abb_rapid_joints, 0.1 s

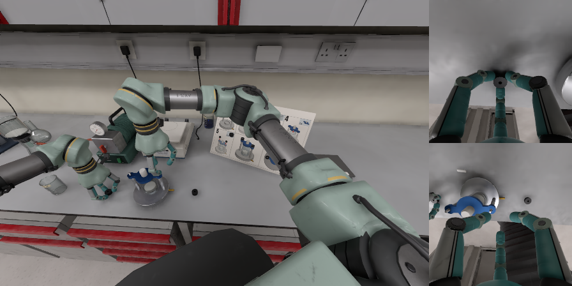R joints 96 13 -83 94 -125 120 4, 479 2 176, 1 0 -100, -80 -60 -1, 39, tips 0 -28 147, 24 14 147, -24 14 146. L joints 88 35 -101 79 -117 93 -67, 578 236 16, 0 0 -100, 11 -99 0, 23, tips 0 19 147, 17 -10 147, -18 -10 147. Torso joints 405. Base. Head -24 40. Camera 105 -33 552, 70 -31 -65, -41 -91 0
T_ROB_R: MoveAbsJ [96.2,12.8,-83.4,93.5,-124.9,120.0,4.0], vmax, fine, tool0;
T_ROB_R: g_MoveTo 39.1;
T_ROB_R: Set_thumb [0.0,-27.8,146.7];
T_ROB_R: Set_index [23.8,13.6,146.6];
T_ROB_R: Set_middle [-23.9,13.7,146.5];
T_ROB_L: MoveAbsJ [87.8,34.9,-100.7,78.7,-117.5,93.0,-67.4], vmax, fine, tool0;
T_ROB_L: g_MoveTo 23.3;
T_ROB_L: Set_thumb [0.0,18.8,147.0];
T_ROB_L: Set_index [16.7,-10.1,146.9];
T_ROB_L: Set_middle [-17.7,-10.4,146.6];
Set_torso [405.3];
Set_base [0.0,0.0,0.0];
Set_head [-24.0,40.0];

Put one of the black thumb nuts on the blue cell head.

T_ROB_R: MoveAbsJ [94.0,22.3,-83.0,106.6,-125.1,119.7,7.6], vmax, fine, tool0;
T_ROB_R: Set_thumb [0.0,-28.5,146.7];
T_ROB_R: Set_index [23.9,13.5,146.6];
T_ROB_R: Set_middle [-23.3,13.9,146.3];
T_ROB_L: MoveAbsJ [87.8,35.0,-100.7,78.7,-117.5,93.0,-67.5], vmax, fine, tool0;
T_ROB_L: g_MoveTo 5.9;
T_ROB_L: Set_thumb [0.0,10.8,143.0];
T_ROB_L: Set_index [6.7,-4.1,141.9];
T_ROB_L: Set_middle [-7.7,-4.4,141.6];
Set_base [-0.2,-0.1,0.0];
